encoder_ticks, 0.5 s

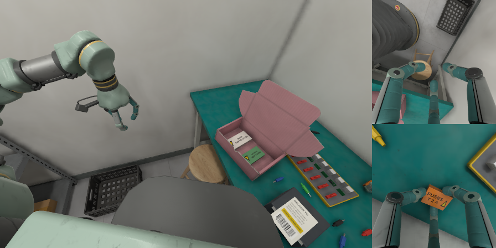R joints 100 82 -126 69 124 -77 -25, 358 -674 815, 0 0 -100, 86 52 0, 40, tips 0 -26 145, 25 14 146, -25 14 146. L joints 92 59 -81 121 -125 122 99, 408 282 989, 0 0 -100, 20 98 0, 41, tips 0 29 146, 25 -14 146, -24 -14 146. Torso joints 342. Base. Head 9 49. Camera 101 10 1373, 64 10 -76, 15 -99 0
3183,2982,611,2834,3453,1167,1760,40,0,-26,145,25,14,146,-25,14,146,3100,2719,1127,3428,620,3440,3179,41,0,29,146,25,-14,146,-24,-14,146,342,0,0,2048,2147,2610

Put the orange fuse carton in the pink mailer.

3237,3005,638,2858,3446,1077,1807,25,0,-13,140,5,4,136,-5,4,137,3100,2719,1127,3429,621,3440,3179,42,0,29,147,25,-15,146,-25,-14,146,342,0,0,2048,2147,2610
